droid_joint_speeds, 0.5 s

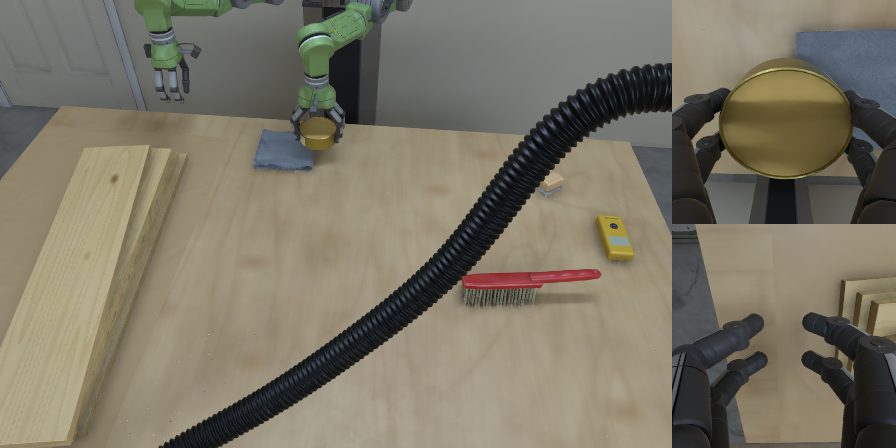R joints 22 14 81 17 121 147 99, 551 -382 1013, 0 0 -100, 100 1 0, 31, tips 19 -23 147, 18 23 147, -18 23 146, -18 -23 147. L joints -21 23 65 12 44 -126 155, 589 2 942, 0 1 -100, 0 -100 -1, 85, tips 19 52 147, 18 -49 147, -18 -50 147, -18 54 146. Torso joints 710. Camera 1725 173 1784, -69 -8 -72, -11 99 0

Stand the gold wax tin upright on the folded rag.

[0.00, 0.00, 0.01, 0.00, 0.00, 0.00, 0.00, 0.76, 0.000, 0.000, 0.000, 0.000, 0.000, 0.000, 0.000, 0.000, 0.000, 0.000, 0.000, 0.000, -0.27, 0.45, -0.50, -0.13, -0.16, 0.28, 0.11, 0.44, 0.000, 0.000, 0.000, 0.000, 0.000, 0.000, 0.000, 0.000, 0.000, 0.000, 0.000, 0.000, 0.000]
